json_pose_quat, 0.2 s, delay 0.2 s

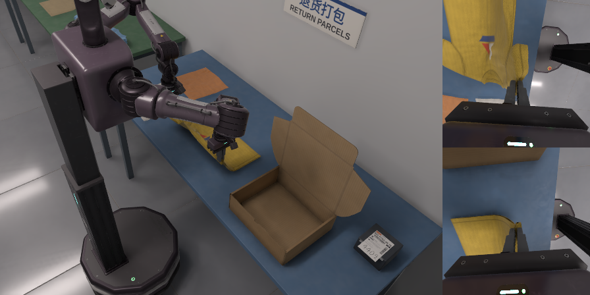R 391 -257 918, 0 0 -100, -100 -1 0, 4. L 346 60 998, 0 0 -100, -100 -1 0, 4. Base. Camera -291 -1102 2042, 45 56 -70, 80 -60 4
{"right": {"position": [0.391, -0.257, 0.918], "rotation": [0.002, -0.711, 0.703, 0.000], "gripper": 0.004}, "left": {"position": [0.346, 0.060, 0.998], "rotation": [0.003, 0.710, -0.704, 0.001], "gripper": 0.004}, "base": [0.000, 0.000, 0.000]}

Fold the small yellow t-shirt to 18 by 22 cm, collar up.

{"right": {"position": [0.378, -0.254, 0.961], "rotation": [0.000, -0.710, 0.704, 0.001], "gripper": 0.006}, "left": {"position": [0.349, 0.063, 1.045], "rotation": [0.002, 0.710, -0.704, 0.000], "gripper": 0.000}}
